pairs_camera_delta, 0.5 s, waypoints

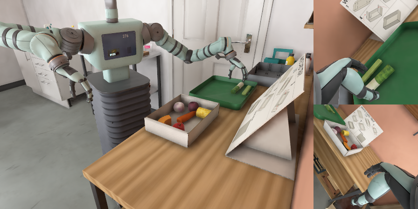R -265 -27 689, 5 89 45, 89 17 -43, 65, tips 13 0 105, 18 77 106, 4 78 105. L 447 -146 1089, 5 89 45, -78 -25 57, 61, tips 13 -2 105, 18 -76 106, 4 -76 106. Base. Camera 1315, -4 -89 -45

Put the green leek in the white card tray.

R: position x=+0 y=+0 z=+0 rotation rx=+0.0 ry=+0.0 rz=+0.0 grip=+1 thumb thumb_x=+0 thumb_y=+0 thumb_z=+0 index index_x=+0 index_y=+0 index_z=+0 middle middle_x=-1 middle_y=+0 middle_z=+1 | L: position x=+2 y=+47 z=+25 rotation rx=+0.0 ry=-0.4 rz=-0.1 thumb thumb_x=+0 thumb_y=+0 thumb_z=+0 index index_x=+0 index_y=+0 index_z=+0 middle middle_x=+0 middle_y=+0 middle_z=+0 | base forward=+0 left=+0 turn_left=+0.0
